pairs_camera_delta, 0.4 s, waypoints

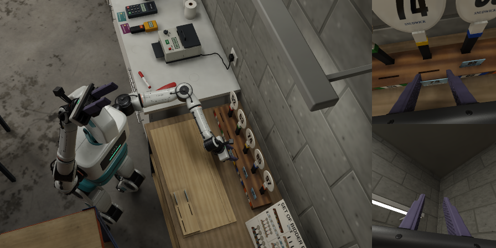R -219 -86 1105, 65 -19 -74, -29 83 -47, 42. L 260 165 2147, 53 25 81, 30 84 -45, 59. Base. Camera 2058, 4 -48 -88

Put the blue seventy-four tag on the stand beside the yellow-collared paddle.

R: position x=+0 y=+1 z=+0 rotation rx=+0.1 ry=+0.0 rz=+0.0 | L: position x=+18 y=-16 z=+18 rotation rx=+0.0 ry=+0.2 rz=+0.1 grip=-10 | base forward=+0 left=+0 turn_left=+0.0
